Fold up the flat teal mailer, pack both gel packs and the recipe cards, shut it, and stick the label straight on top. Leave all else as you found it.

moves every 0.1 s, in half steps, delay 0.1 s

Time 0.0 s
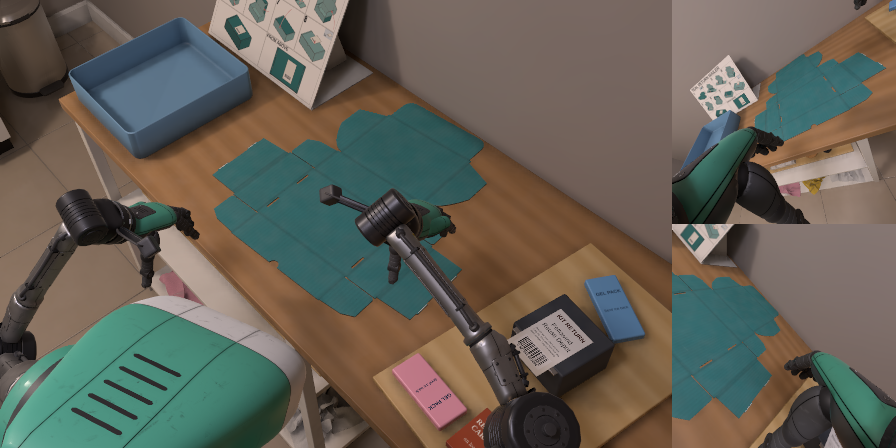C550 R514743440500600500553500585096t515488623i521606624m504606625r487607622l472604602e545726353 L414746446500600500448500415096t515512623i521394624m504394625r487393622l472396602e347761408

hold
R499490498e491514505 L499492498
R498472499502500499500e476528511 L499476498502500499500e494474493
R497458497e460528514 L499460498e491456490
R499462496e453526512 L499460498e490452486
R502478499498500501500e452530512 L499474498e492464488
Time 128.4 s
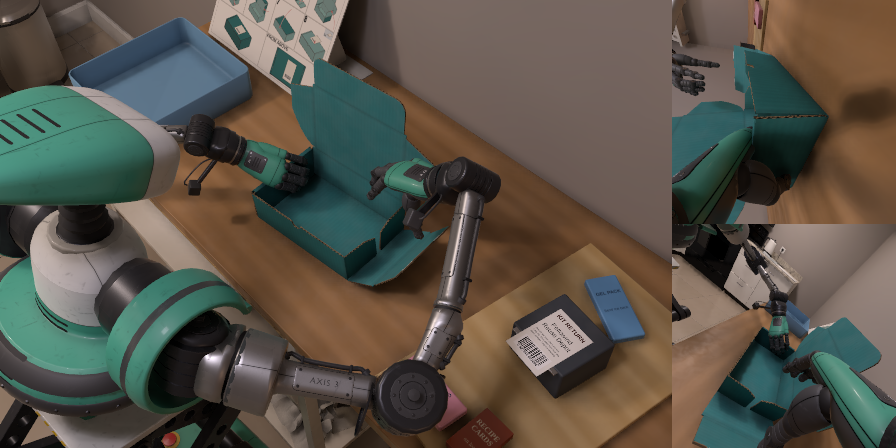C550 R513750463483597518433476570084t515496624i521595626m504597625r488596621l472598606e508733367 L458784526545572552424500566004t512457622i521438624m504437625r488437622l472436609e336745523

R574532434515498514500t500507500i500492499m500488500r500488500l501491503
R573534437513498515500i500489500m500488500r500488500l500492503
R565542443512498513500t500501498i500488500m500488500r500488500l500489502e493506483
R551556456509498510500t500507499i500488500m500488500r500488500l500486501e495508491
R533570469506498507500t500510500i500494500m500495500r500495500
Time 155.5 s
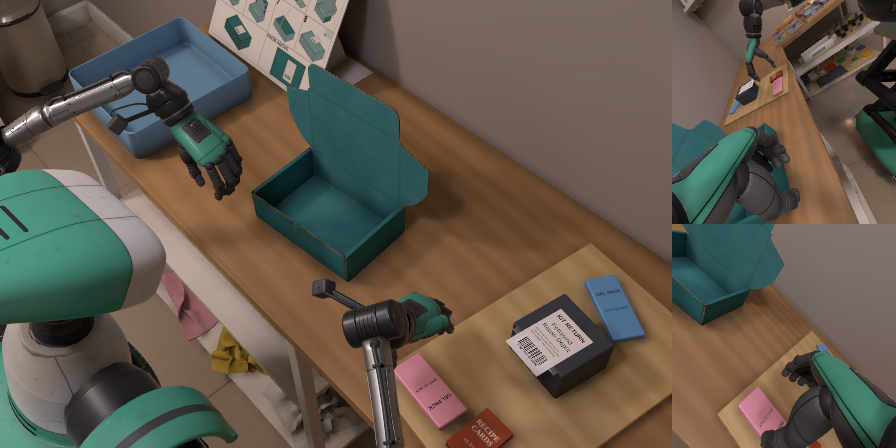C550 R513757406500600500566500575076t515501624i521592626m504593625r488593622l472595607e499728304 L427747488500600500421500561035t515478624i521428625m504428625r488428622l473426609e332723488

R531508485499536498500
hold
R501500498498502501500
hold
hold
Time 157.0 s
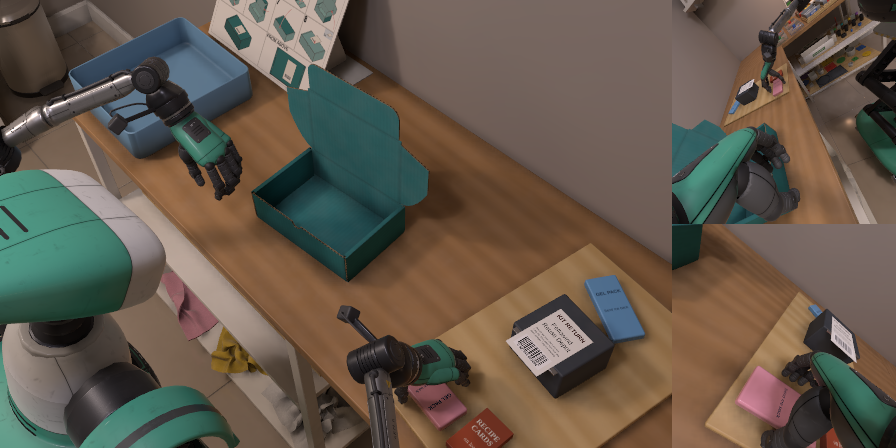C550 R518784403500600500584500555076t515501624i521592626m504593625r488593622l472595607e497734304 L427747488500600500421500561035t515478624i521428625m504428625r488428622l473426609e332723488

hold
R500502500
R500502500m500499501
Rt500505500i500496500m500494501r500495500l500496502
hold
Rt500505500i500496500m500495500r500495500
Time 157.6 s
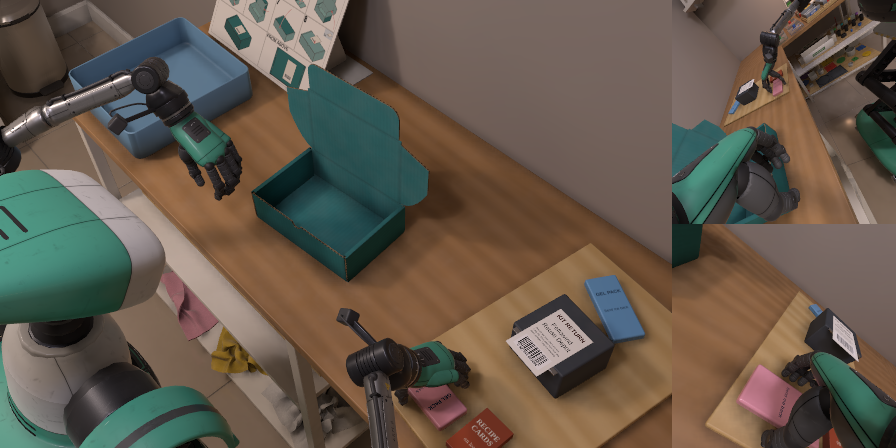C550 R518785403501600500584499555073t515503624i521590626m504592625r488591622l472593608e497734304 L426747488500600500421500561035t515478624i521428625m504428625r488428622l473426609e332723488

Rt500505500i500496500m500495500r500495500l500495501
Rt500505500i500496500r500495500l500494501
Ri500495500m500495500r500495500l500494500
Rt500505500i500495500r500495500l500496500
Rt500505500i500495500m500495500r500495500l500496500
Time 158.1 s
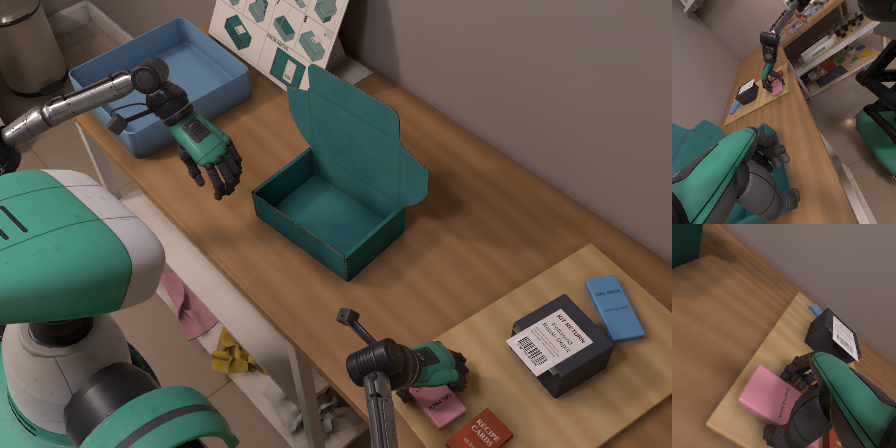C550 R518785403500600500584500555065t515508624i521584625m504591625r488584622l473584609e497734304 L426747488500600500421500561035t515478624i521428625m504428625r488428622l473426609e332723488

Rt500505500i500495500m500495500r500495500l500495500
Rt500505500i500495500r500495500
Rt500501500i500495500m500495500r499500500l500496500
Rm500495500r500501500l500495500
Ri500495500m500495500
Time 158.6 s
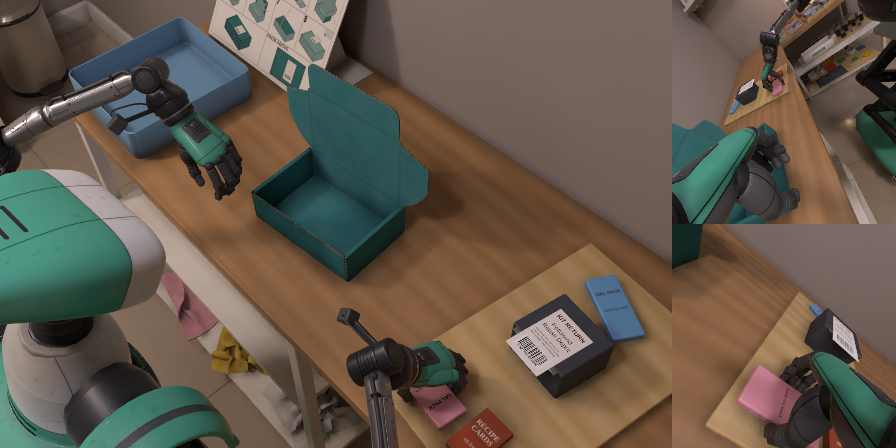C550 R518785403500600500584500555059t515509624i521580626m504585625r487580622l473577609e497734304 L427747488500600500421500561035t515478624i521428625m504428625r488428622l473426609e332723488

Rt500501500m500495500l500496500
Rm500495500l500495500
Ri500495500m500495500
Rm500495500l500495500
Rt500501500m501500500l500495500
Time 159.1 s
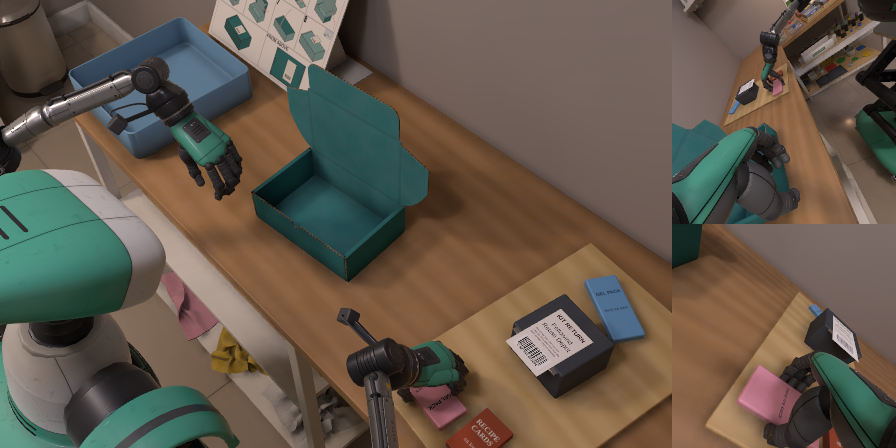C550 R518785403500600501584499555056t515509624i521580626m504579625r488581622l473570609e497734304 L427747488500600500421500561035t515478624i521428625m504428625r488428622l473426609e332723488

Ri500494499m500501500l500495500
Rt500507500i500497499m500498499r500499500l500507500
Rt501515499i500493499m500495499r500498500
Rt501522498i500490499m500493499r500497500
Rt501522497i500488498
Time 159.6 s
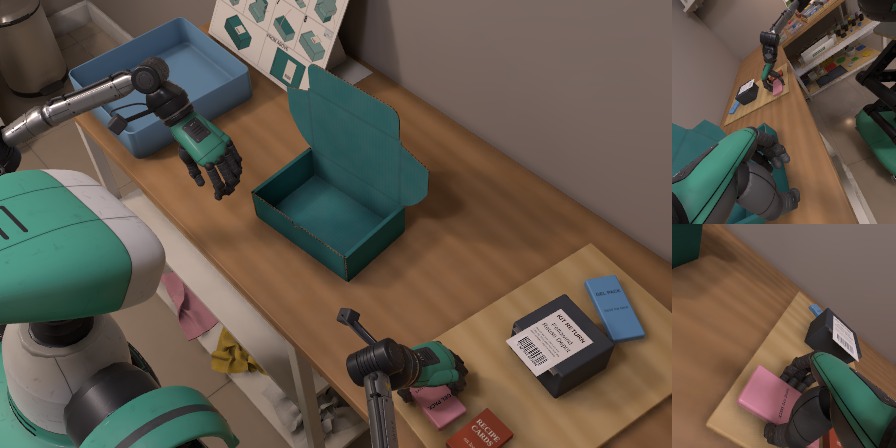C550 R518785403500600500584500555054t515511624i521579625m504579625r488580622l473575609e497734304 L426747488500600500421500561035t515478624i521428625m504428625r488428622l473426609e332723488

Rt501522497i500487498m500492499r500497499l499500500
Rl500499500
hold
Rr500497500
R499500498
R498486499
R495466497
R493436498
R491416498
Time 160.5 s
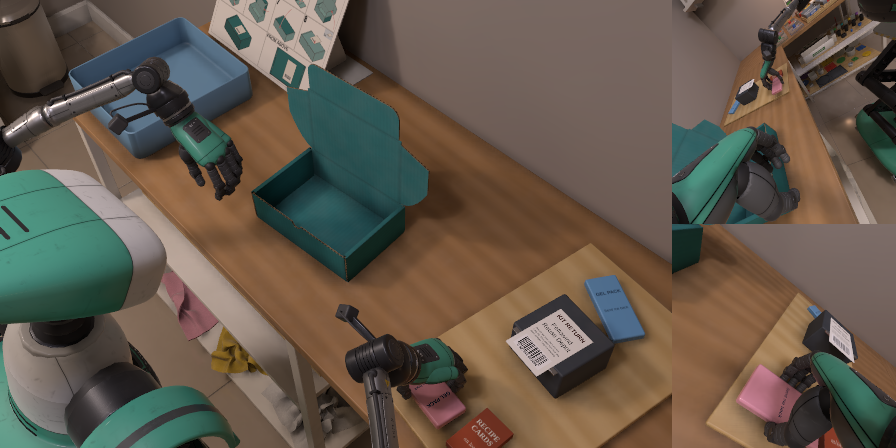C550 R518781403500600500584500555053t515511624i521579625m504579625r487579622l473575609e497734303 L427747488500600500421500561035t515478624i521428625m504428625r488428622l473426609e332723488

R487404500
R482404503500498500500
R463414517500496500500
R443428534500494500500
R421452551498490501500e530512579
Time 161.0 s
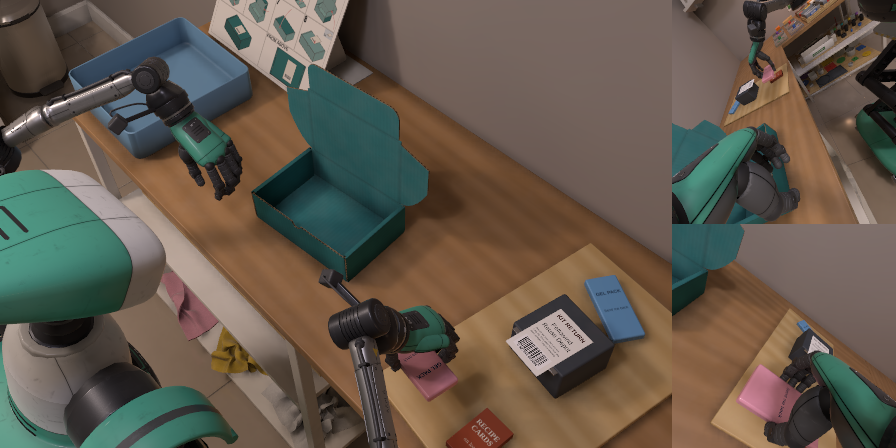C550 R510757406500600501583500556053t515511624i521579625m504579625r487579622l473575609e501731309 L427747488500600500421500561035t515478624i521428625m504428625r488428622l473426609e332723488

R417472556498490501500
R441488539
R475496516500498500500
hold
hold
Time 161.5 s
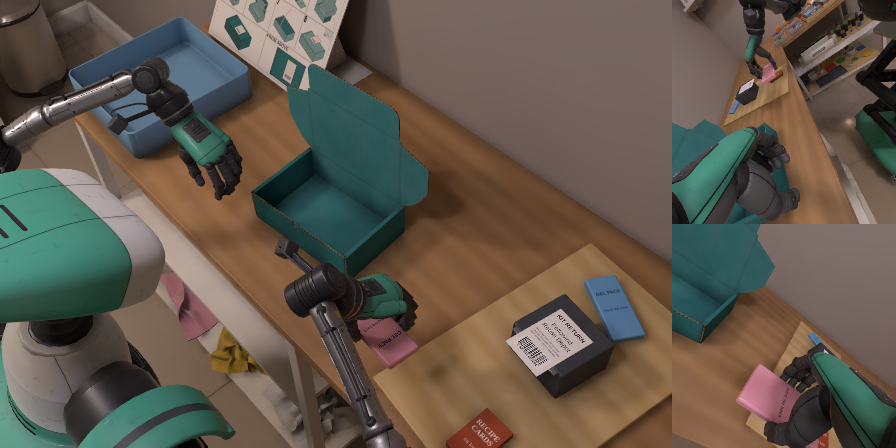C550 R499754414500600500580500560053t516511624i521579625m504579625r487579622l473575609e505733322 L427747488500600500421500561035t515478624i521428625m504428625r488428622l473426609e332723488

hold
hold
R498498501
R498498499
Rt499522497
hold
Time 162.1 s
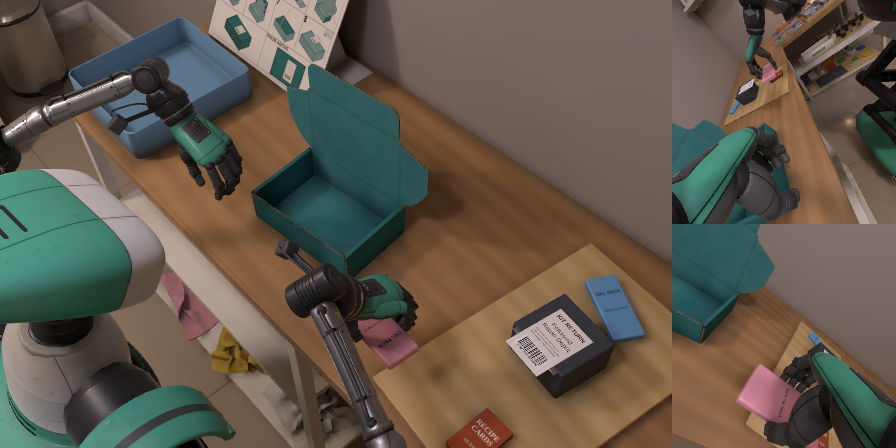C550 R499754414500600500580500560053t515511624i521579625m504579625r487579622l473575609e505733322 L427747488500600500421500561035t515478624i521428625m504428625r488428622l473426609e332723488

hold
B502499505
B508499519
B517498537
B525498552
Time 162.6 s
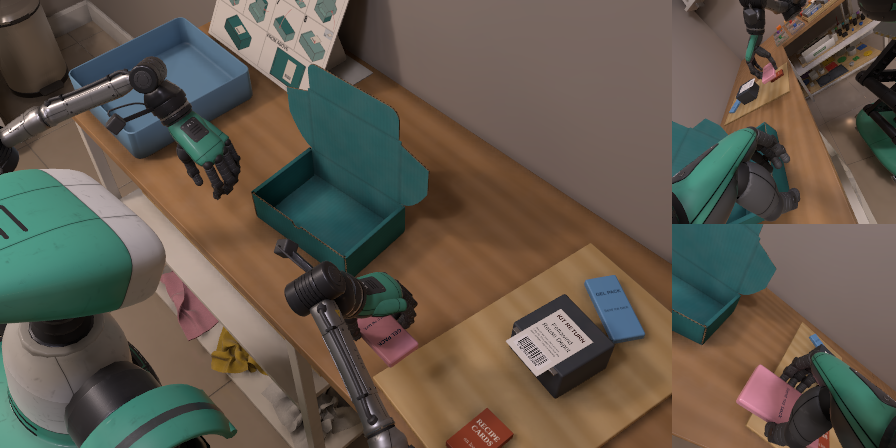C550 R498753418500600500578500563053t515511624i521579625m504579625r487579622l473575609e509733329 L424747489500600501419500558035t515478624i521428625m504428625r488428622l473426609e328723487

B528498558
B526498556
B520498544
B512499525
hold
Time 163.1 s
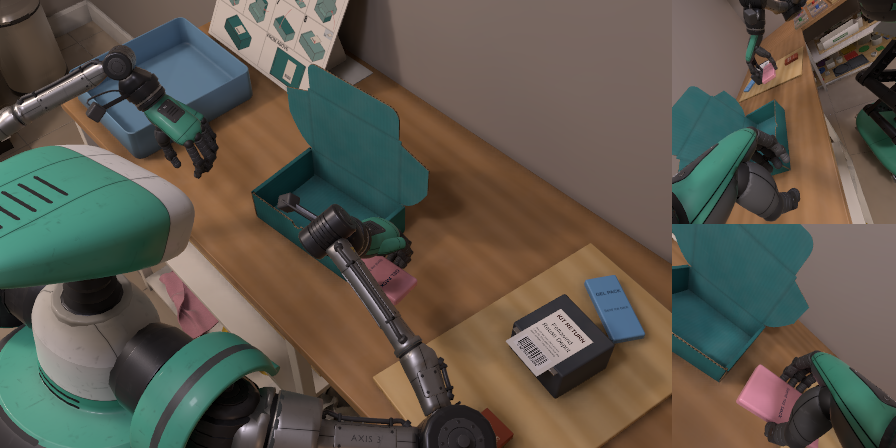C550 R498754445500600500566500575053t515511624i521579625m504579625r487579622l473575609e523733357 L412748503500600500410500543035t515478624i521428625m504428625r488428622l473426609e319723484

hold
hold
hold
hold
R481504549500498500500
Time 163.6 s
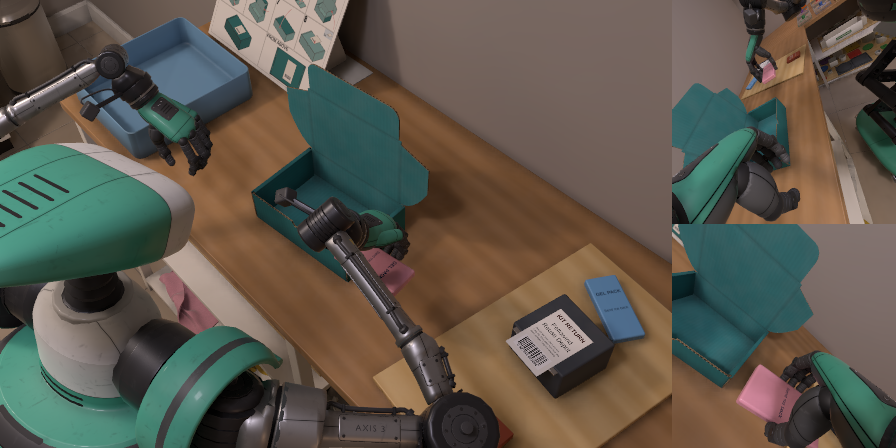C550 R497754446500600500566500576053t515511624i521579625m504579625r487579622l473575609e523733357 L411747503500600500410500543035t515478624i521428625m504428625r488428622l473426609e319723484

R463508599
R449512632500496500500
R450512634500496500500
R449512630502496499500e455498622
R448512628502496499500e448492613
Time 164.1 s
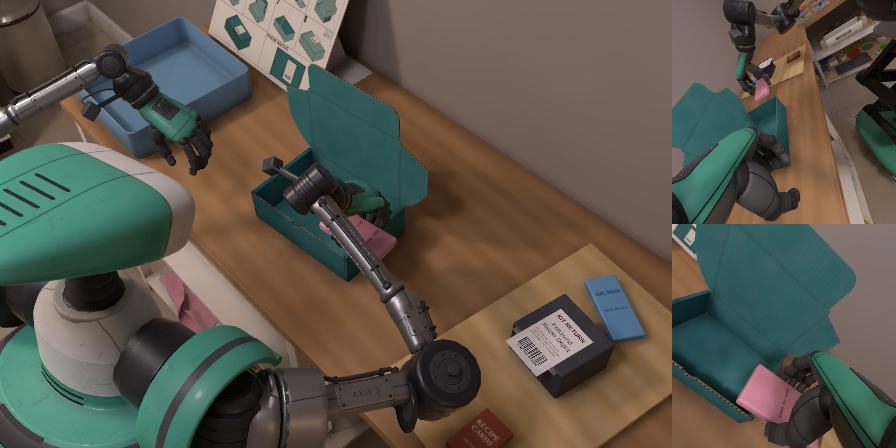C550 R488756471500600499564501577053t515511624i521579625m504579625r487579622l473575609e516736387 L412748503500600500410500543035t515478624i521428625m504428625r488428622l473426609e319723484

R450516626e443490604
R454526618502496499500
R467550587
R481574549
R493594519
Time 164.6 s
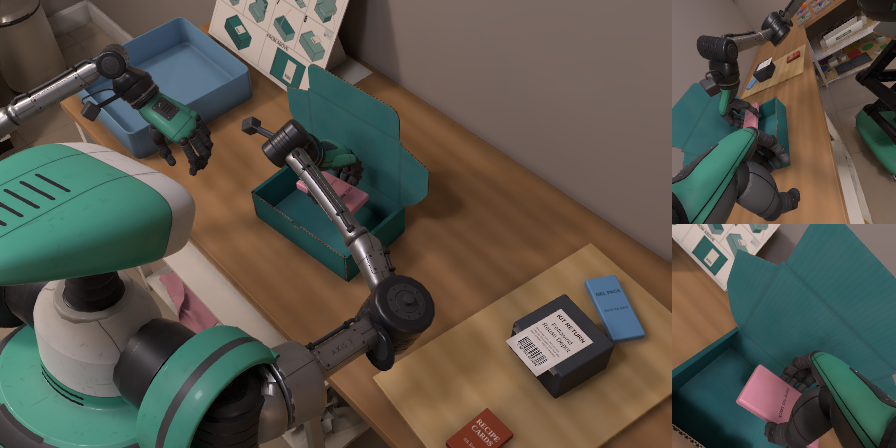C550 R479762497500600499561501579053t515511624i521579625m504579625r487579622l473575609e505736405 L412748503500600500410500543035t515478624i521428625m504428625r488428622l473426609e319723484

R497594505
R500580500
R500560500e499520490
R500540500
R500530500
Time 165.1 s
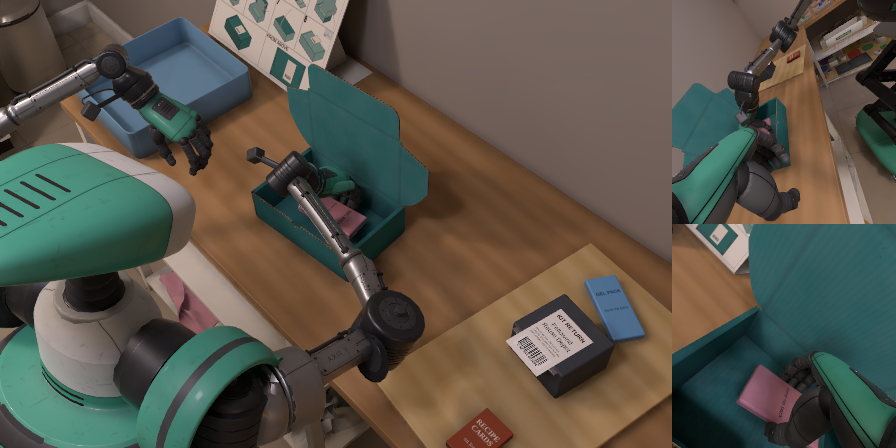C550 R478783499500600500561500579053t515511624i521579625m504579625r487579622l473575609e502744404 L412747503500600500410500543035t515478624i521428625m504428625r488428622l473426609e319723484

R499518498
hold
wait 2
Rt500511499i499494499m500496499r501498500
Rt501500500i500500501m500499500r500499500
Rt500499500i500501500m500501500r500501500l500501500
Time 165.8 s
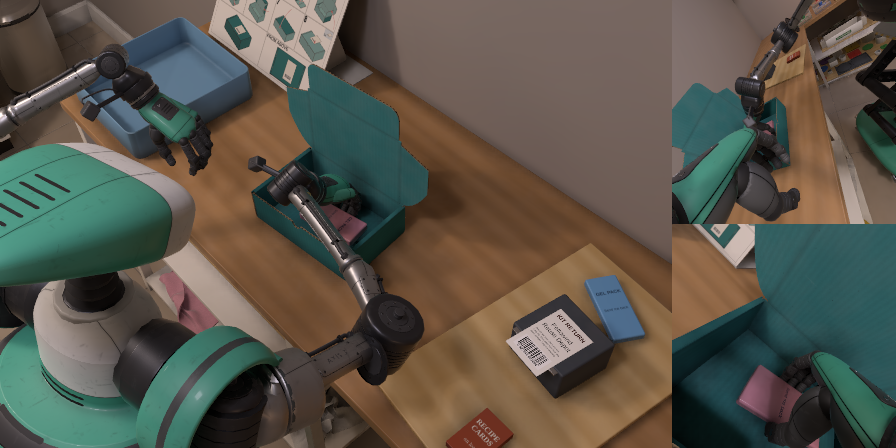C550 R478787499500600500561500579053t515511624i521579625m504579625r488579622l473575609e502746403 L412747503500600500410500543035t515478624i521428625m504428625r488428622l473426609e319723484

Rt500499500i500502500m500502500r500502500l500502500
Rt500499500i500503500m500503500r500503500l500503500
Rt500498500i500503500m500504500r500504500l500504500
Rt500496500i501505500m500505500r500504500l500504500
Rt500497500i501506500m500505500
Rt500499500i501506500m500504501
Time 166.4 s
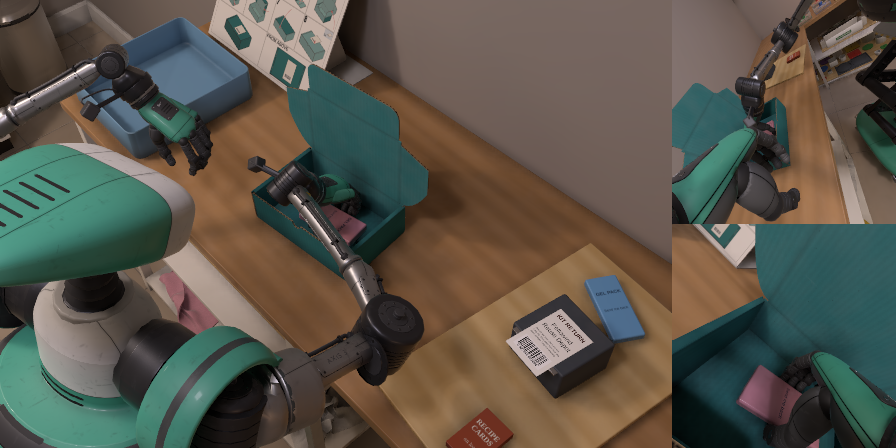C550 R477787499500600500561500579060t515507624i521581625m504583625r488584622l473579609e502746403 L412747503500600500410500543035t515478624i521428625m504428625r488428622l473426609e319723484

Rm500503501
Rm500503501
Ri500499500
Ri499498500
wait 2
R502468501t500495500i500506500m500511500r500507500l500509500
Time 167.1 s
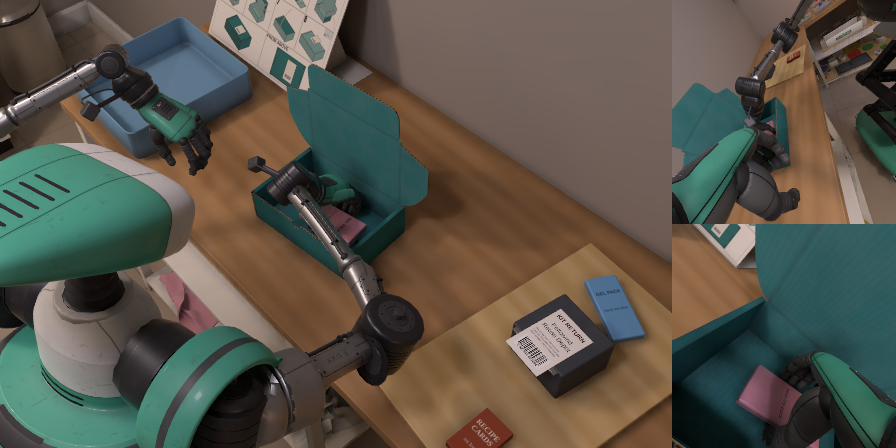C550 R477787499500600500561500579064t515506624i521585625m504585625r488585622l473580609e502746403 L412747503500600500410500543035t515478624i521428625m504428625r488428622l473426609e319723484

R502432501t500496500m500512500l500511499
R501398502m500507500
R500390494m500499500l500505498e508452512
R507392469e521454494
R522410439500502500500m500497500e536466468
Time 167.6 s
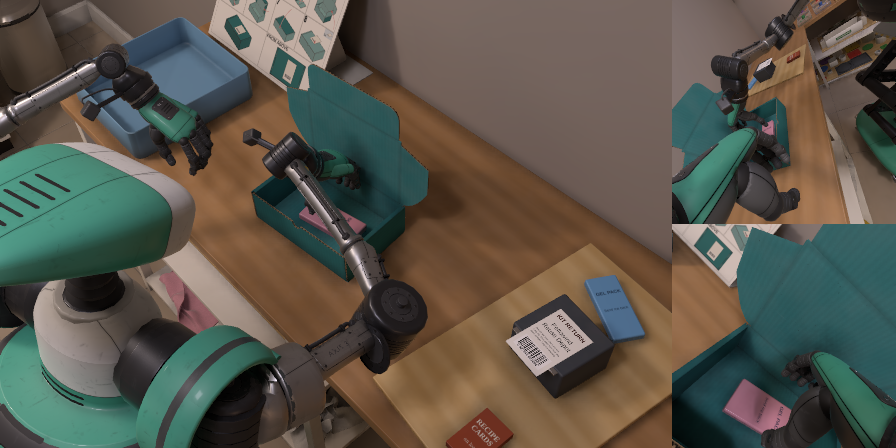C550 R478767498500600500562500579076t515502624i521591625m504594626r488592622l473589609e503739405 L412747503500600500410500543035t515478624i521428625m504428625r488428622l473426609e319723484

R537444406500504500500e553490438
R545472384498506501500e558502414
R550488374498506501500
R552488374498506501500
R560490378498508501500
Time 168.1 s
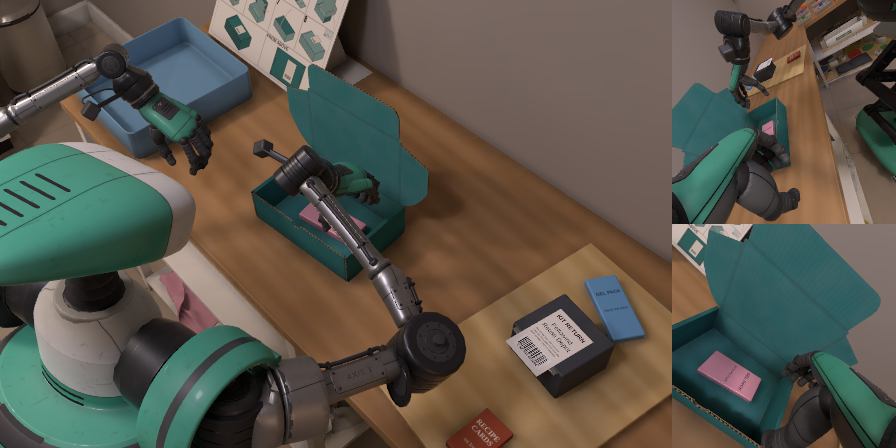C550 R488756473500600501564499576075t515502624i521591625m504592626r488592622l473590609e515736389 L412747503500600500410500543035t515478624i521428625m504428625r488428622l473426609e319723484

R570492385498510501500
R589496400498512501500e525480374
R605498417496516501500e517472380
R618502440496520501500e506474400
R626504460498522501500
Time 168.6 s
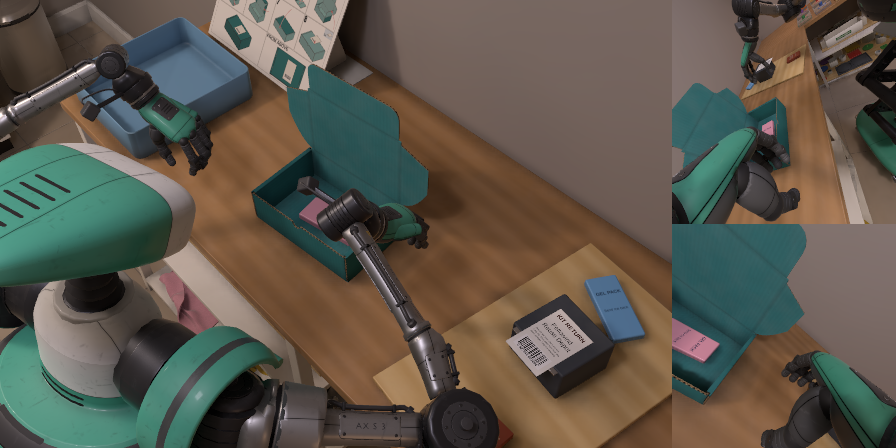C550 R511755447500600500573500568075t515502624i521591625m504592626r488592622l473590609e523732354 L412747503500600500410500543035t515478624i521428625m504428625r488428622l473426609e319723484

R631506478500524500500
R633508485500524500500
R635508491499524498500
R636508493499526498500
R634506494499526498500
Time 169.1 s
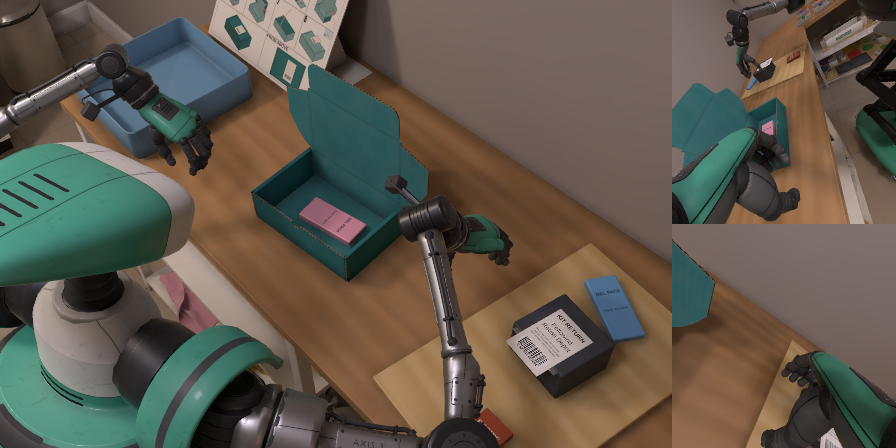C550 R545757443499600500586501551075t515502624i521591625m504592626r488592622l473590609e522730348 L412747503500600500410500543035t515478624i521428625m504428625r488428622l473426609e319723484

R634506496501526498500
R634508496501524498500e505496530
R634508496501524498500
R634508494499524498500
R632508496501526498500
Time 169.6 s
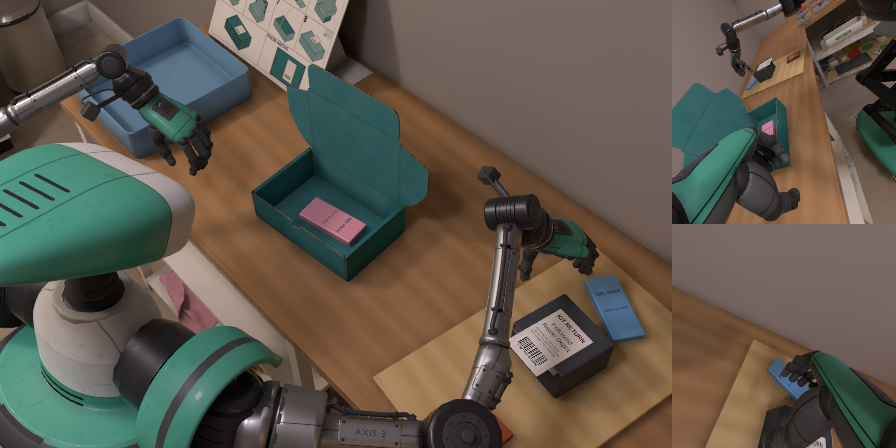C550 R575758442499600500594501534075t515502624i521591625m504592626r488592622l473590609e523730354 L412747503500600500410500543035t515478624i521428625m504428625r488428622l473426609e319723484

R630508497501526498500
R624506497501524498500
R582504496
R535502500499506496500
hold
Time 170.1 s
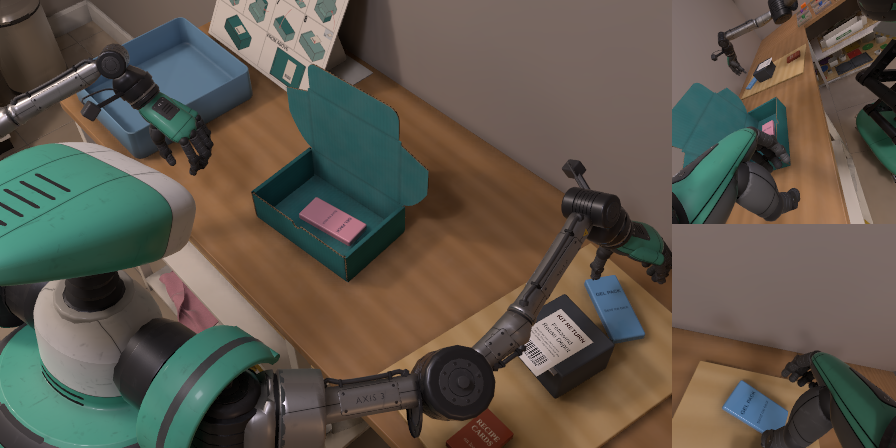C550 R602760440499600500598501517075t515502624i521591625m504592626r488592622l473590609e523727373 L412747503500600500410500543035t515478624i521428625m504428625r488428622l473426609e319723484

hold
hold
hold
hold
R499498502
hold
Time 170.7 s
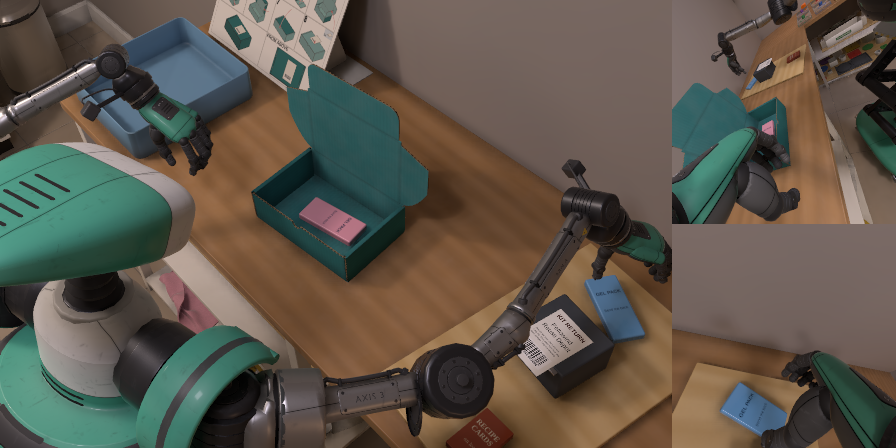C550 R602760440500600500599500517075t515502624i521591625m504592626r488592622l473590609e523727373 L412747503500600500410500543035t515478624i521428625m504428625r488428622l473426609e319723484

hold
hold
R502536499500502500500
R504570499
R504588499500502500500
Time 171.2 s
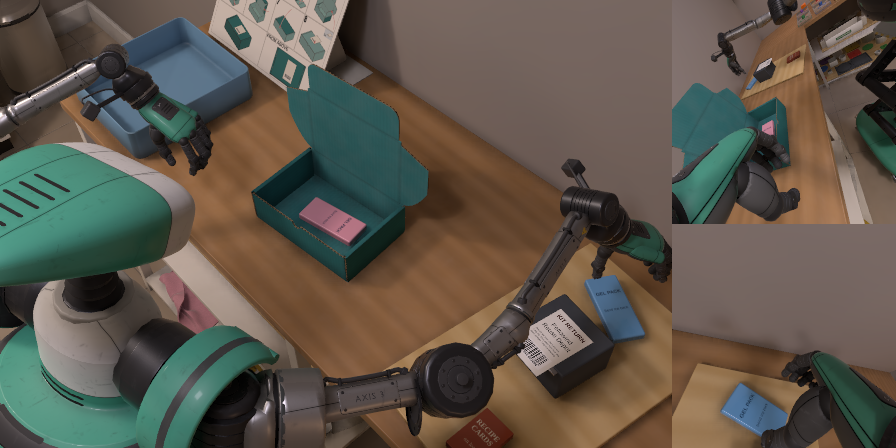C550 R602762441500600500599500517075t515502624i521591625m504592626r488592622l473590609e522728373 L412747503500600500410500543035t515478624i521428625m504428625r488428622l473426609e319723484

R504578501
R502564501
R500552500
R499542498e498508499
R499534498e498506501
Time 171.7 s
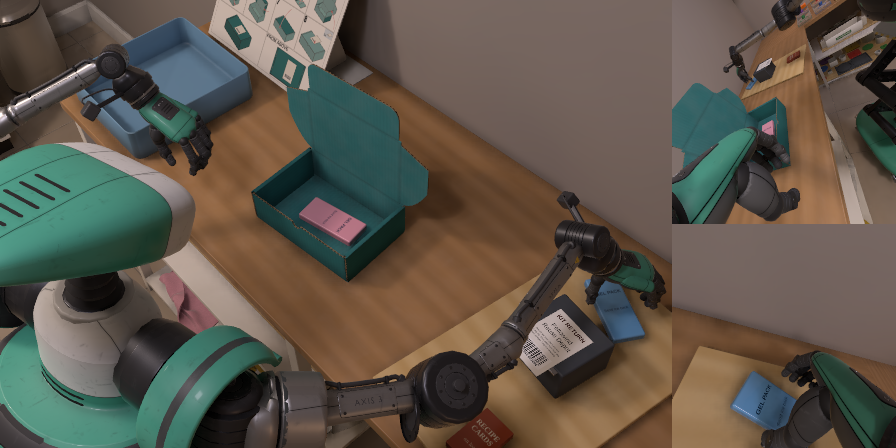C550 R603780441500600500599500516075t515502624i521591625m504592626r488592622l473590609e521735374 L412747503500600500410500543035t515478624i521428625m504428625r488428622l473426609e319723484

R499518498e500502500
R498508501e500504500
hold
hold
Rm501499500
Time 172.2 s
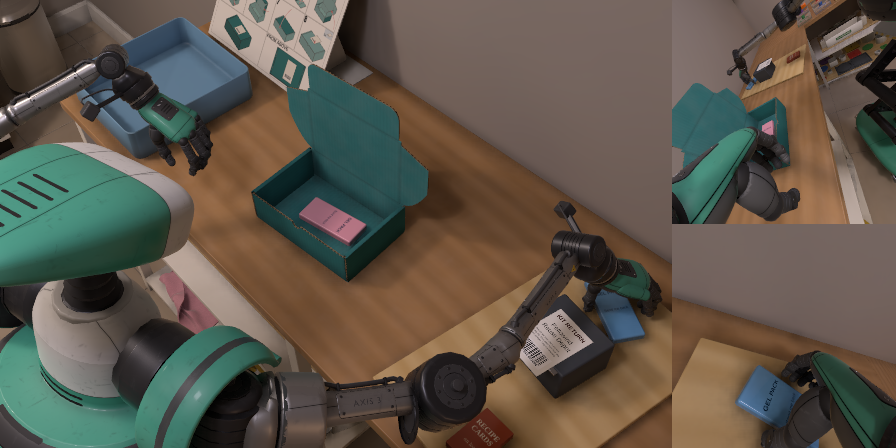C550 R603785440501600500599499516075t515502624i521591625m503592625r488592622l473590609e521736373 L412747503500600500410500543035t515478624i521428625m504428625r488428622l473426609e319723484

Rt500505500i500495500m501495500r500495500l499496500
Rl499496500
R500502500501500502500t500505500i500495500l499497500
Rt500505500i500495500m500495500r500495500l499501499
Rt500505500i500495500m500495500r500495500l499503498
Rt500501500i500495500m500495500r500495500
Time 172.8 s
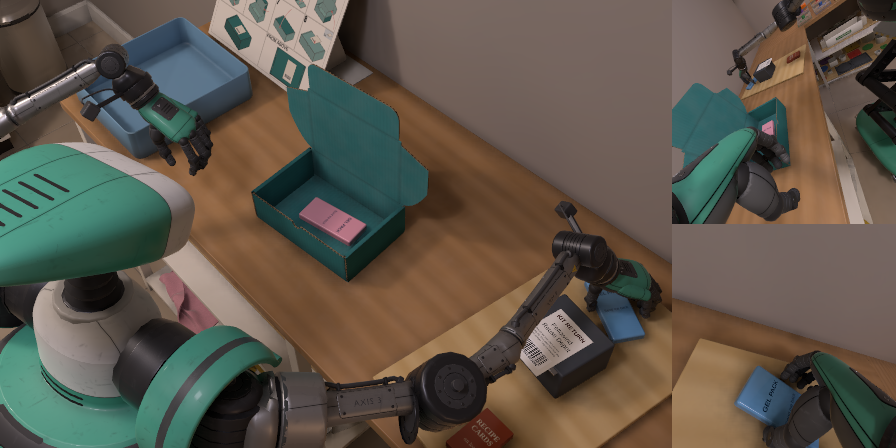C550 R603785440501600500599499516066t515507624i521584625m504590625r488585622l473583611e521735373 L412747503500600500410500543035t515478624i521428625m504428625r488428622l473426609e319723484

Rt500499500i500495500m500495500r500495500l499508498
Ri500495500m500495500r500495500
Ri500495500r500495500
Ri500495500m500495500r500495500
Ri500501500m500495500r500495500
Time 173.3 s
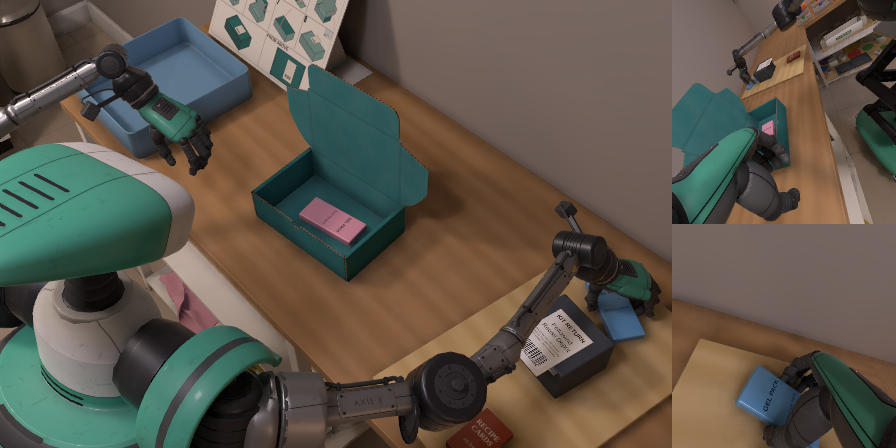C550 R603785441501600500599499516061t515507624i521578625m504587625r488578622l472590609e521735373 L412747503500600500410500543035t515478624i521428625m504428625r488428622l473426609e319723484

Ri500501500m500495500r500500499
Rm500495500r500501500
hold
Rm500495500
Rm500495500
hold
Rm500495500
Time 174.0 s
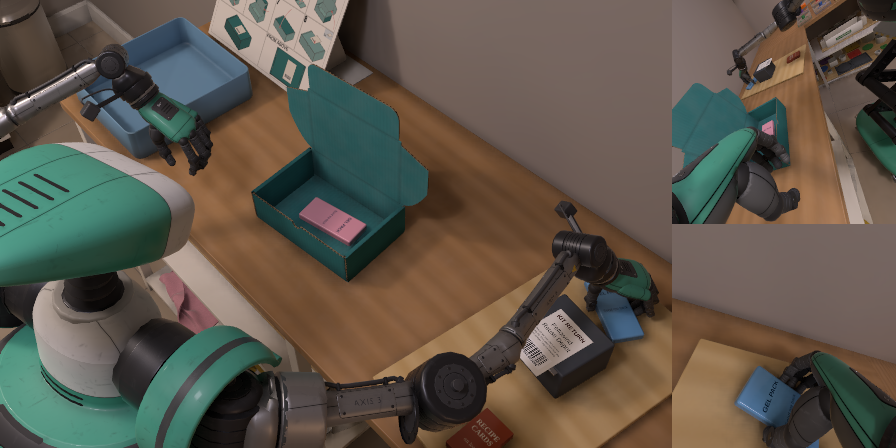C550 R603785441501600500599499516058t515506624i521579625m504579625r488578622l472591609e521735373 L412747503500600500410500543035t515478624i521428625m504428625r488428622l473426609e319723484

Rm500495500
hold
Rm500495500
Rm500495500
Rm500495500
Rm500495500
Rm500494500
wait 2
Rt500506500i500497500m500498499r500499500
Rt501515499i500493499m500496498r500498499
Rt501522499i500490499m501494498r500497499l500499500
Rt501521498i500491498m501492498
Rt501522498i500489499m501490499
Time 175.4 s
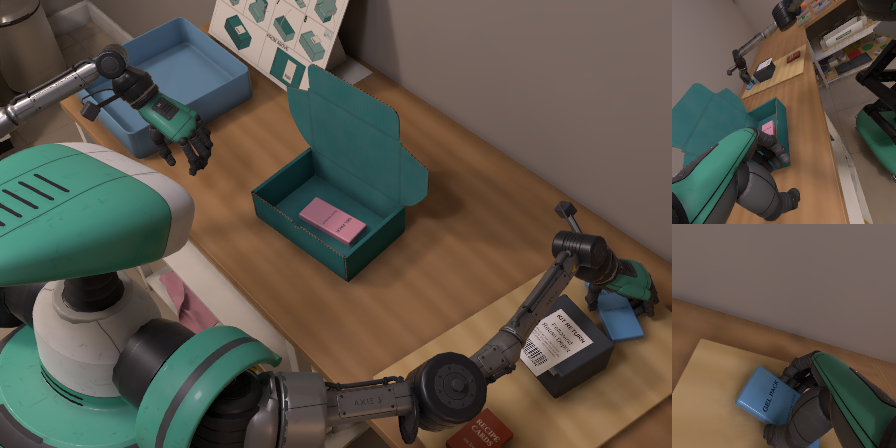C550 R603785441501600500599499516053t515509624i521577625m504577625r488577621l473590609e521735373 L412747503500600500410500543035t515478624i521428625m504428625r488428622l473426609e319723484

Rl500498501
Rr500497500
Ri499489498m500491498
R498500499l500501500
R496482499
R493460498
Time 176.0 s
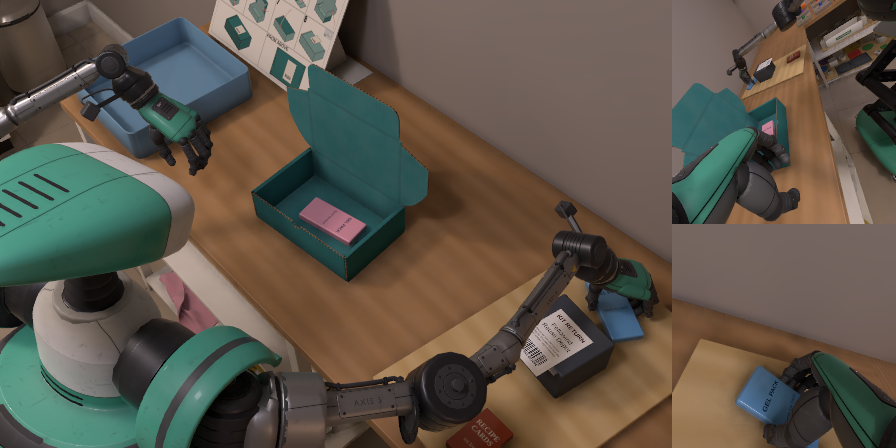C550 R603785440500600500599500516053t515509624i521576625m504576626r487577622l473588610e521735373 L412747503500600500410500543035t515478624i521428625m504428625r488428622l473426609e319723484

R493426498
R489404497
R482392497
R468398497500496500500
R437422500500490500500
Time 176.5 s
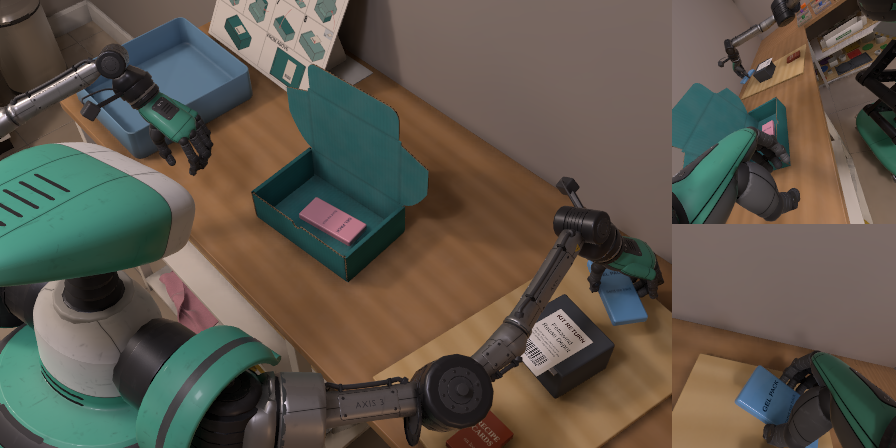C550 R601767440500600500599500516053t515509624i521576625m504576626r487576622l473588610e522731370 L412747503500600500410500543035t515478624i521428625m504428625r488428622l473426609e319723484

R405448503498482501500e507494439
R383476506498478501500
R375490506499476502500
R371496507499476502500
R371498507499474502500t499522497r500497500
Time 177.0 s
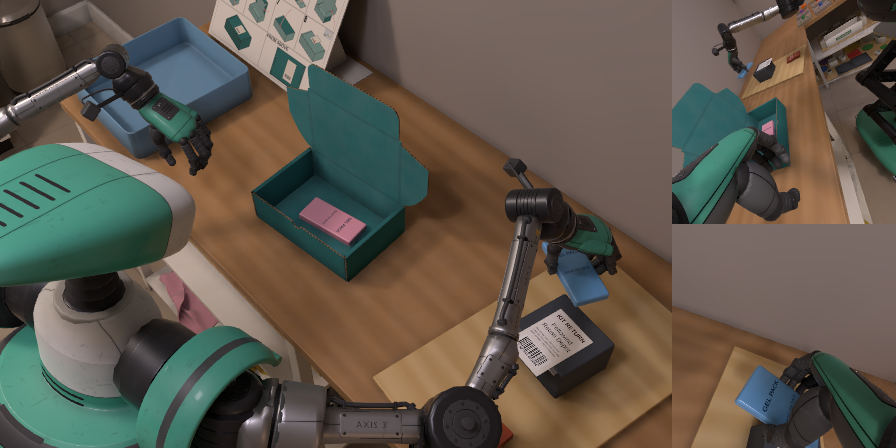C550 R575755441501600500595499532053t515509624i521576625m504576626r487576622l473588610e523730354 L412747503500600500410500543035t515478624i521428625m504428625r488428622l473426609e319723484

R369498508499474502500
R371498507501476502500
R371496507501476502500e498496480
R371498507499474502500e499496490
R369496508499474502500e500498500
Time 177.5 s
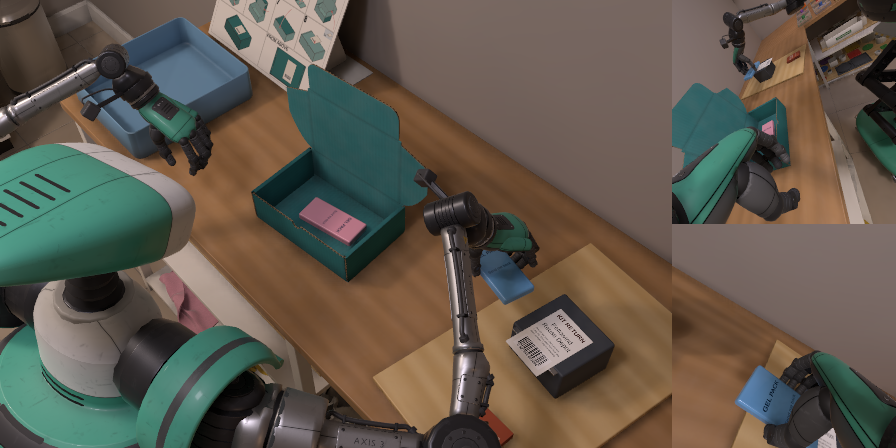C550 R543755443501600501586499551053t515509624i521576625m504576626r487576622l473588610e523730348 L412747503500600500410500543035t515478624i521428625m504428625r488428622l473426609e319723484

R369498508499476502500
R369498508499476502500
R369500508499474502500
R369498510499474502500
R379498507501476502500
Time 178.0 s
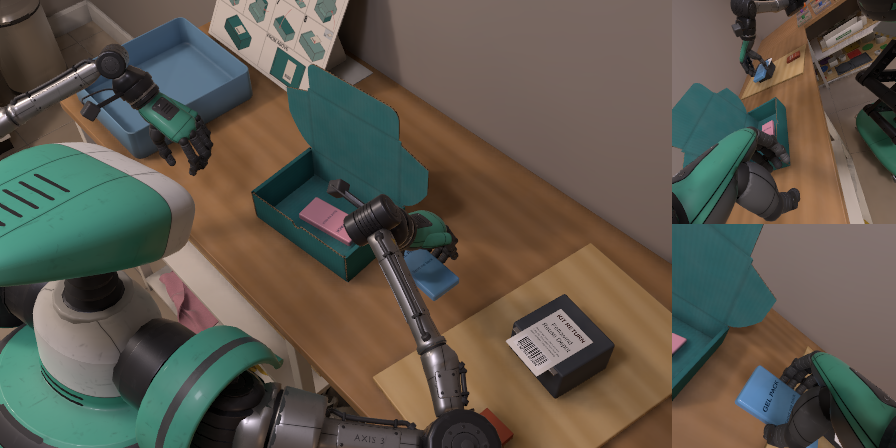C550 R514754445501600500575499566053t515509624i521576625m504576626r487576622l473588610e523731351 L412747503500600500410500543035t515478624i521428625m504428625r488428622l473426609e319723484

R420498505501484502500
R467498501
hold
R500500500
hold
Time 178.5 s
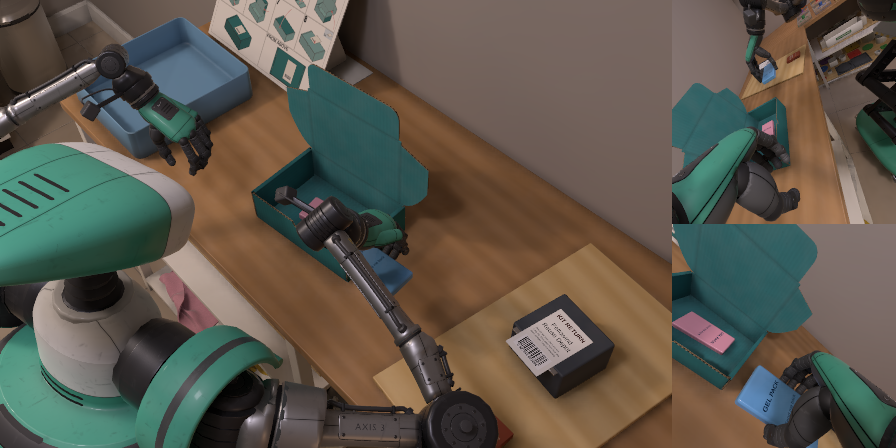C550 R497754446500600500567500574053t515508624i521576625m504576626r487576622l473588610e523734358 L412747503500600500410500543035t515478624i521428625m504428625r488428622l473426609e319723484

R489502526
R473506571500498500500e492510584
R459510608500496500500e481512620
R453510624500494500500e471508628
R452510625500494500500e461504620
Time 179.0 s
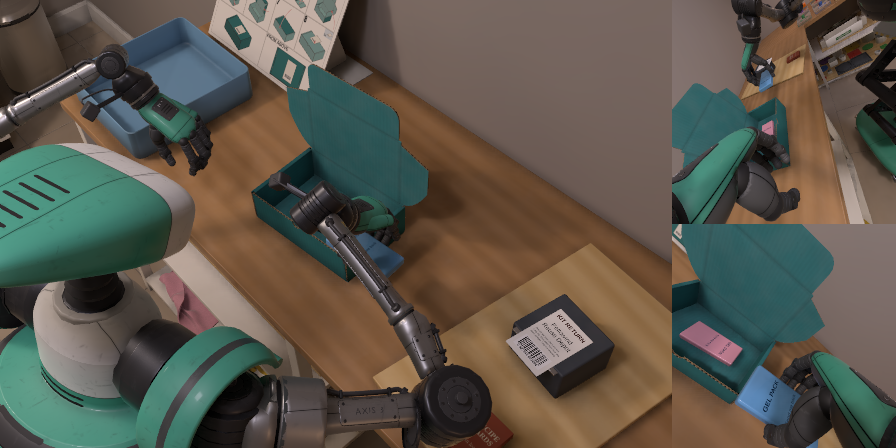C550 R492755461500600500566500575053t515508624i521576625m504576626r487576622l473588610e519736378 L412747503500600500410500543035t515478624i521428625m504428625r488428622l473426609e319723484

R453510622e454500612
R452510621502496499500e448496605
R454512620502496499500e443494596
R460526606502496499500e446498577
R471552579504496499500e458510548
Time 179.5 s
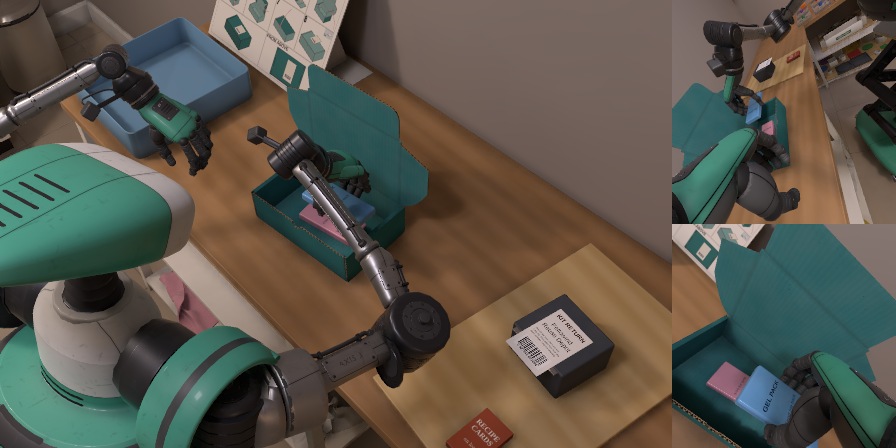C550 R481759491499600499563501578053t515509624i521576625m504576626r487576622l473588610e506735404 L412747503500600500410500543035t515478624i521428625m504428625r488428622l473426609e319723484

R482576545
R493588519
R499580504
R502562499
R502542499
